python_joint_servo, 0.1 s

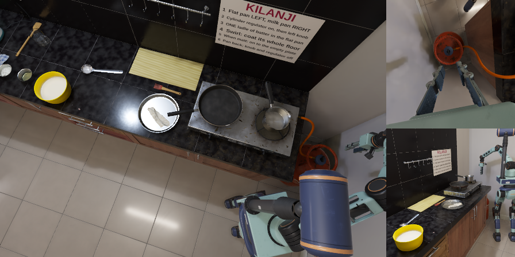R joints -19 47 19 74 -16 61 -21, 546 308 967, -1 1 -100, -87 49 1, 36. Torso joints 393. Base. Camera -363 218 2244, 5 28 -96, 98 -20 0
arm.servo_j([-0.335, 0.825, 0.336, 1.298, -0.272, 1.065, -0.361])
arm.gripper.move(0.036)
torso.move(0.393)
base.move(0.000, 0.000, 0.000)

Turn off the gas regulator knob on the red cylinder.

arm.servo_j([-0.346, 0.913, 0.311, 1.318, -0.293, 0.956, -0.344])
